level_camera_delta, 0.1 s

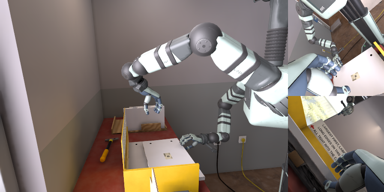R 220 527 904, -82 56 -13, -53 -83 -19, 30, tips 12 19 104, 18 61 105, 3 61 105, -11 61 102. L 28 229 688, -5 100 1, -89 -4 -45, 36, tips 12 -15 104, 18 -64 105, 3 -64 105, -10 -64 102. Base. Camera 576, -1 22 97, 100 4 0

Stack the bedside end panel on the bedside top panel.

R517502502500500499501t500500501i499499501m500500500r500500500 L500500501500500500499t500500500i500500500m501500500r500500500 B500500500
